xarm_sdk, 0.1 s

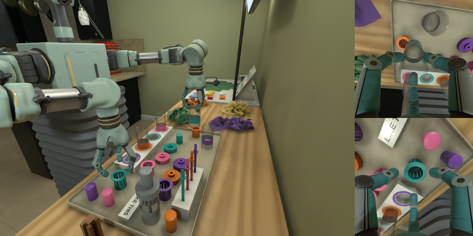R 397 -209 82, 0 0 -100, -100 -10 0, 66, tips 0 -40 146, 36 21 147, -36 20 147. L 548 160 179, 1 0 -100, 60 -80 0, 45, tips 0 30 146, 26 -15 146, -27 -16 146. Base. Camera 739 -537 431, -35 85 -39, 93 37 -2
right.set_servo_cartesian([396.9, -209.1, 81.5, 179.8, 0.2, -84.3])
right.set_gripper_position(395)
right.move_thumb(0.0, -40.5, 146.2)
right.move_index(35.6, 20.6, 146.7)
right.move_middle(-36.0, 20.3, 146.9)
left.set_servo_cartesian([547.6, 160.1, 178.9, 179.8, -0.4, 36.8])
left.set_gripper_position(267)
left.move_thumb(0.0, 30.0, 146.3)
left.move_index(26.0, -14.7, 146.4)
left.move_middle(-26.8, -15.9, 146.0)
base.move(0.0, 0.0, 0.0)

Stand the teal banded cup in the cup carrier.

right.set_servo_cartesian([398.5, -216.6, 77.0, 180.0, 0.1, -85.1])
right.set_gripper_position(396)
right.move_thumb(0.0, -41.4, 146.2)
right.move_index(35.9, 20.6, 146.6)
right.move_middle(-36.4, 20.2, 146.8)
left.set_servo_cartesian([485.2, 129.3, 176.8, 180.0, 0.3, 34.8])
left.set_gripper_position(178)
left.move_thumb(0.0, 14.8, 140.7)
left.move_index(6.5, -3.5, 138.0)
left.move_middle(-7.8, -4.2, 137.8)
base.move(-0.2, 0.1, 0.0)
